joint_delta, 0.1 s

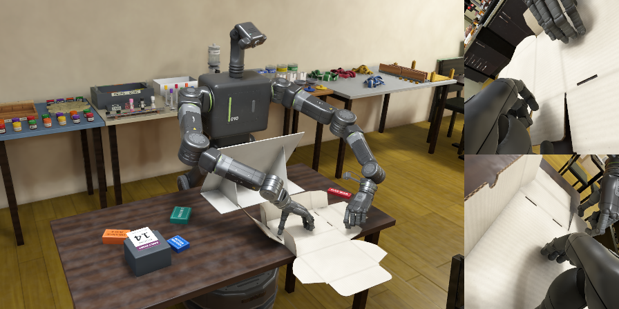R joints 79 24 -100 70 113 -41 -55, 537 -31 14, 6 2 -100, 10 99 2, 96, tips 16 -12 123, 21 100 125, 4 99 124, -12 102 122, -28 101 104. L joints 76 29 -94 48 130 -44 -81, 634 171 15, 19 -7 -98, -28 95 -12, 29, tips 15 -16 108, 16 -76 108, 7 -44 74, -10 -40 66, -22 -39 60. Torso joints 269. Base. Camera 1576 -886 885, -80 45 -40, 48 88 3

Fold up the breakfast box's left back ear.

R486490493482496500491485t500507502i500500501m499502502r500500500l500500500 L543498458540506517558496t502496498i499500500m500500501r500499501l500500500 B500500500
